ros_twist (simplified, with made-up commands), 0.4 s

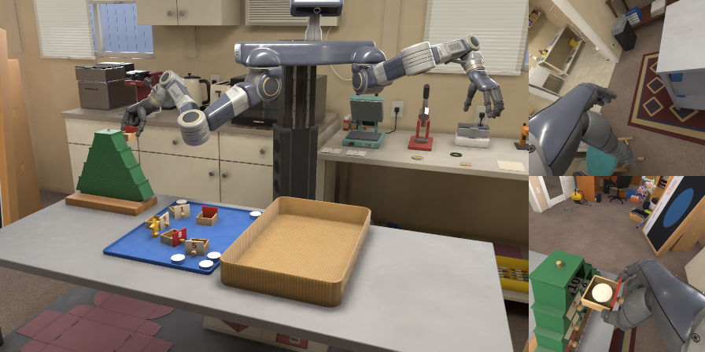R -113 -656 237, 35 -32 -88, -68 -73 -1, 30, tips 19 16 124, 18 78 126, 7 45 63, -10 43 56, -22 42 50. L 365 472 336, 0 0 -100, -100 0 0, 96, tips 15 12 123, 21 -106 124, 4 -106 125, -13 -107 122, -28 -104 102. Base. Camera 1631 -737 629, -90 31 -32, 32 95 0

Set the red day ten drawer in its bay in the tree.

right_twist: {linear: {x: 0.010, y: -0.051, z: -0.005}, angular: {x: 0.00, y: 0.00, z: 0.14}}
right_gripper: {position: 0.015}
right_thumb: {thumb_x: 0.000, thumb_y: 0.000, thumb_z: 0.000}
right_index: {index_x: 0.000, index_y: 0.000, index_z: 0.000}
right_middle: {middle_x: 0.000, middle_y: 0.000, middle_z: 0.000}
right_ring: {ring_x: 0.000, ring_y: 0.000, ring_z: 0.000}
right_little: {little_x: 0.000, little_y: 0.000, little_z: 0.000}
left_twist: {linear: {x: 0.000, y: 0.000, z: 0.000}, angular: {x: 0.00, y: 0.00, z: 0.00}}
left_gripper: {position: 0.096}
left_thumb: {thumb_x: 0.000, thumb_y: 0.000, thumb_z: 0.000}
left_index: {index_x: 0.000, index_y: 0.000, index_z: 0.000}
left_middle: {middle_x: 0.000, middle_y: 0.000, middle_z: 0.000}
left_ring: {ring_x: 0.000, ring_y: 0.000, ring_z: 0.000}
left_little: {little_x: 0.000, little_y: 0.000, little_z: 0.000}
cmd_vel: {linear: {x: 0.000, y: 0.000}, angular: {z: 0.000}}
